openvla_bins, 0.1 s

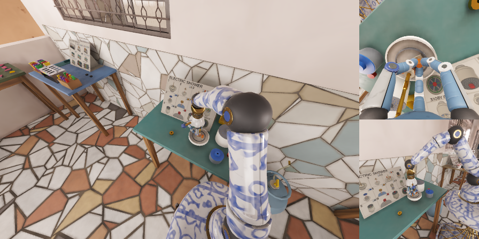R 104 79 764, 4 68 73, -1 -73 68, 7, tips 0 -11 146, 11 6 146, -10 6 146. Base. Camera 1528, 0 -66 -75

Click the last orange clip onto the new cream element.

128 128 128 126 132 124 40 128 130 125 125 126 124 130 126 124 128 128 128
